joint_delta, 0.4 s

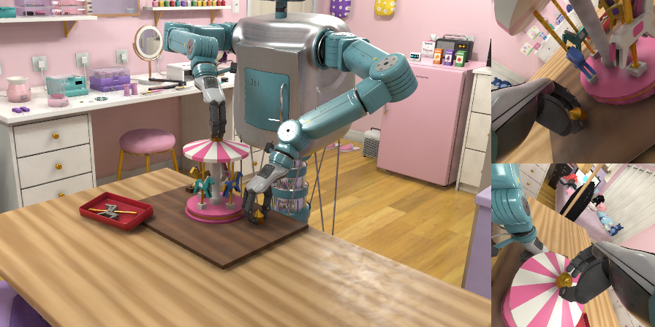R joints 103 -10 -93 62 86 -51 16, 525 197 237, 0 3 -100, 51 86 3, 31, tips 15 20 124, 23 66 126, 6 64 126. L joints 94 65 -122 113 27 -43 83, 488 317 33, 0 0 -100, -100 0 0, 23, tips 15 -27 124, 24 -65 126, 7 -65 126. Torso joints 272. Base. Camera 1352 1146 587, -66 -67 -33, -72 70 2

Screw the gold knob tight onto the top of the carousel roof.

R537581528600510459519515t501497500i500511499m501512499 L556525527557584411488482t501484495i499505498m499506497 T501 B500500500
